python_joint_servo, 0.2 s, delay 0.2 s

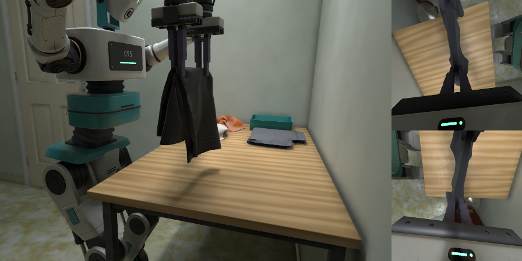R joints 119 39 -90 96 -66 104 -27, 434 -177 1119, 3 0 -100, 100 -4 3, 10. L joints 114 7 -84 76 110 -104 -20, 445 -9 1118, 3 0 -100, -100 4 -3, 13. Torso joints 341. Base. Camera 740 -836 1120, -35 91 -22, 93 36 2
right.servo_j([2.085, 0.677, -1.572, 1.683, -1.154, 1.821, -0.473])
right.gripper.move(0.010)
left.servo_j([1.995, 0.129, -1.461, 1.322, 1.918, -1.810, -0.351])
left.gripper.move(0.013)
torso.move(0.341)
base.move(0.000, 0.000, 0.000)

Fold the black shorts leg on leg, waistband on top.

right.servo_j([2.140, 0.700, -1.546, 1.768, -1.242, 1.778, -0.429])
right.gripper.move(0.005)
left.servo_j([2.055, 0.168, -1.449, 1.438, 1.832, -1.762, -0.294])
left.gripper.move(0.007)
